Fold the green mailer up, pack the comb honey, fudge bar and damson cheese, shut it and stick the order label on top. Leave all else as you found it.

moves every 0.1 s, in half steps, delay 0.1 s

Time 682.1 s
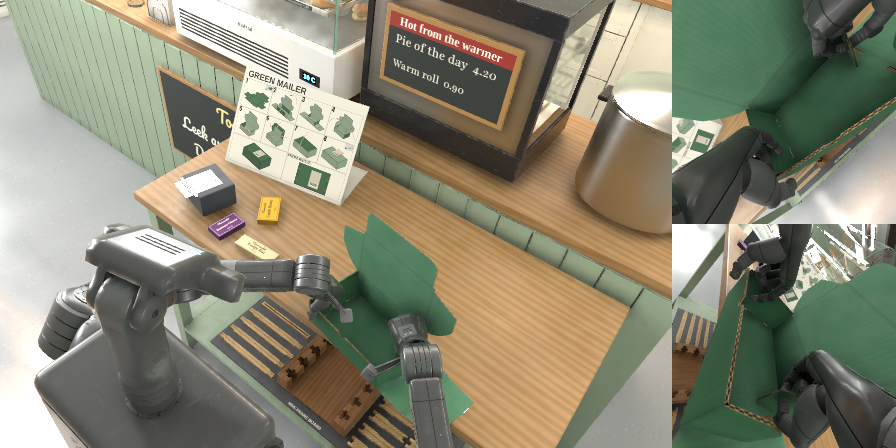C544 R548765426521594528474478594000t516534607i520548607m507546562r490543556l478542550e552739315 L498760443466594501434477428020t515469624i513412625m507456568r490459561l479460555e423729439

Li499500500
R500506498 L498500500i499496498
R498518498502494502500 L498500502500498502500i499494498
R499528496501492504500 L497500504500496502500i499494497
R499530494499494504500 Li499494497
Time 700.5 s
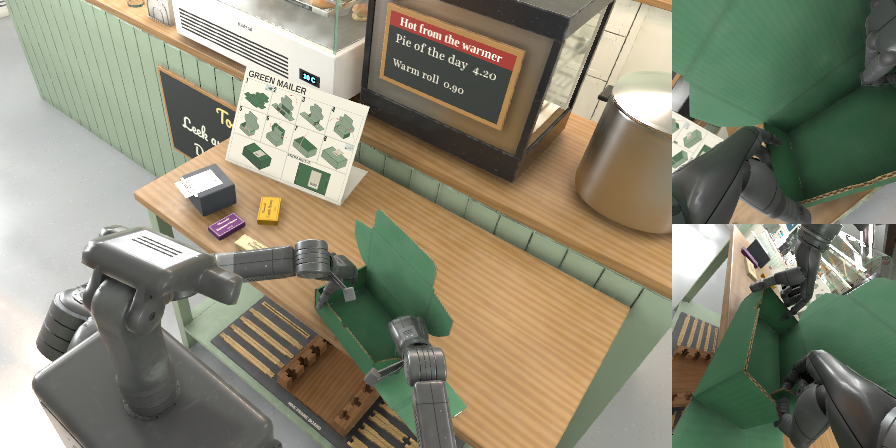C544 R548765426519593531470476592000t516534607i520548607m507547561r490543556l478542550e553738314 L509759457487599506429495430067t518507624i516395624m506455567r491460559l479460555e421727440

Lt499497501
L493506513t499492502
L493506513500494500500t500490502
L493504515495494497500t501488502
L492504517491494494500
L492502517489494494500
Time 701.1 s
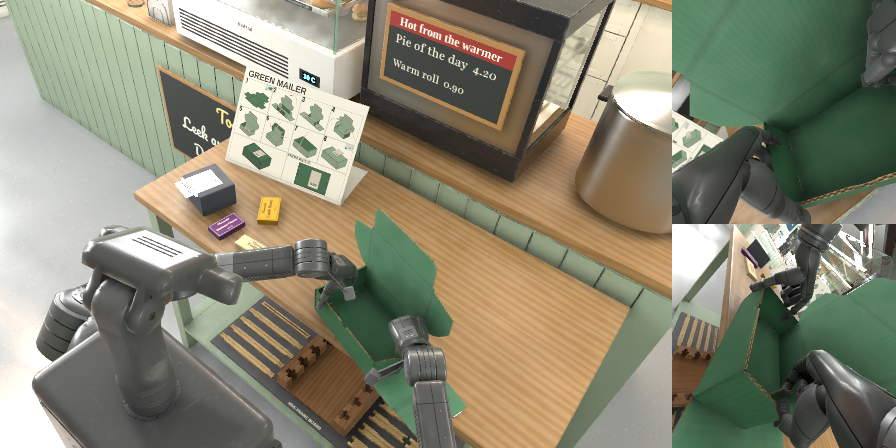C544 R548765426519593531470476592000t516534607i520548607m507547561r490543556l478542550e553738314 L509759457488599505429495429067t518506624i516394624m506455567r491460559l479460555e421728440

L493504515491494494500
L493510513
L492514511t498503500
L492518511t499499501
L491520513t499496501
